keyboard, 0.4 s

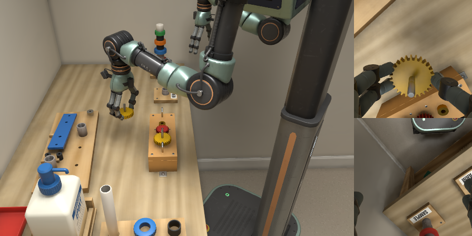R 114 564 1311, 0 100 0, -55 0 -83, 126, tips 0 -75 146, 12 74 147, -12 74 147. L -168 624 894, 0 100 -1, 55 1 83, 45, tips 0 31 145, 12 -31 147, -12 -31 146. Base. Camera 751, 1 59 81, 100 -1 0

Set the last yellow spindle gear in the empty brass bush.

R> s1 L> x14 B -61 60 -12.2
